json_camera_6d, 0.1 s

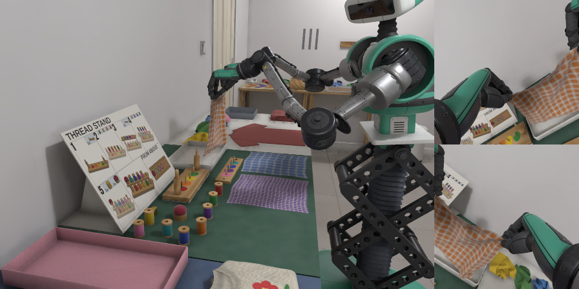R 34 -243 1459, -43 87 23, -90 -43 -6, 0, tips 14 39 125, 19 50 125, 4 47 125, -13 47 122, -27 48 110. L -6 -183 1269, -38 79 48, 85 51 -16, 0, tips 14 -43 124, 20 -52 126, 4 -46 125, -13 -47 122, -28 -49 109. Base. Camera 496, 1 -95 -30
{"right": {"position": [0.034, -0.243, 1.459], "rotation": [-0.048, 0.233, -0.971, -0.901, -0.430, -0.059], "gripper": 0.000, "thumb": [0.014, 0.039, 0.125], "index": [0.019, 0.050, 0.125], "middle": [0.004, 0.047, 0.125], "ring": [-0.013, 0.047, 0.122], "little": [-0.027, 0.048, 0.110]}, "left": {"position": [-0.006, -0.183, 1.269], "rotation": [0.366, -0.346, 0.864, 0.848, 0.506, -0.156], "gripper": 0.000, "thumb": [0.014, -0.043, 0.124], "index": [0.020, -0.052, 0.126], "middle": [0.004, -0.046, 0.125], "ring": [-0.013, -0.047, 0.122], "little": [-0.028, -0.049, 0.109]}, "base": [0.000, 0.000, 0.000]}

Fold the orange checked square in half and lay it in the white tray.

{"right": {"position": [0.048, -0.244, 1.454], "rotation": [-0.047, 0.233, -0.971, -0.902, -0.428, -0.059], "gripper": 0.000, "thumb": [0.017, 0.059, 0.117], "index": [0.020, 0.039, 0.121], "middle": [0.005, 0.043, 0.123], "ring": [-0.013, 0.047, 0.122], "little": [-0.027, 0.048, 0.110]}, "left": {"position": [0.008, -0.184, 1.266], "rotation": [0.365, -0.348, 0.863, 0.851, 0.500, -0.159], "gripper": 0.000, "thumb": [0.017, -0.060, 0.118], "index": [0.020, -0.040, 0.122], "middle": [0.004, -0.042, 0.123], "ring": [-0.013, -0.047, 0.122], "little": [-0.028, -0.049, 0.109]}, "base": [0.000, 0.000, 0.000]}
